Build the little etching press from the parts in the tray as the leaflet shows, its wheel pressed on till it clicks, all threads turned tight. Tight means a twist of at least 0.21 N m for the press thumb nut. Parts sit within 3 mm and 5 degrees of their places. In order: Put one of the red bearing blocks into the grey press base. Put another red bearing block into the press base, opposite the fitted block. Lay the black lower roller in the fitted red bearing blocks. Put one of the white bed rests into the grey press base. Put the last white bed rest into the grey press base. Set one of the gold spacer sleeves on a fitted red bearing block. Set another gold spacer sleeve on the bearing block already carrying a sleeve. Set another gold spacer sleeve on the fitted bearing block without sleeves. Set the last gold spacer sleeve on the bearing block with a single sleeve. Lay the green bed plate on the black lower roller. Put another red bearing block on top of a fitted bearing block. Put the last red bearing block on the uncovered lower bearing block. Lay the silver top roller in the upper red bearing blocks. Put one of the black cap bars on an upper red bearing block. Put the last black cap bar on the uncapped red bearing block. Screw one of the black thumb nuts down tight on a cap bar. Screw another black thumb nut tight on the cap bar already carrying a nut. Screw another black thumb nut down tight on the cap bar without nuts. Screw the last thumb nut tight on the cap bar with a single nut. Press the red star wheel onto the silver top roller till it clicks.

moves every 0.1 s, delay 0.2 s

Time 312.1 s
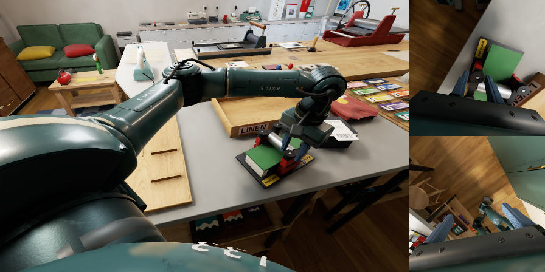C542 R615559223500600500483500401110e612532154 L564595332502600501438501578037e488545343 E541542

L500500500499447500500
L500500500499447500500
L500500500500448500500
L500500500500447500500
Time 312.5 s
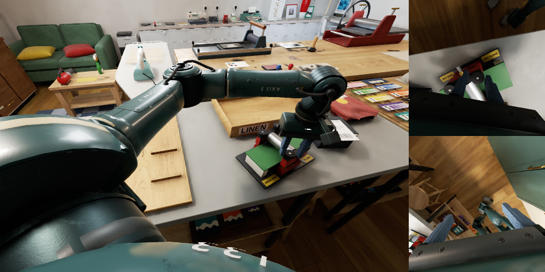C542 R615559223500600500483500401110e612532154 L564595332502600500401502511037e489546343 E541542

L500500500500447500500
L500500500500447500500
L500500500500447500500
L500500500499447500500
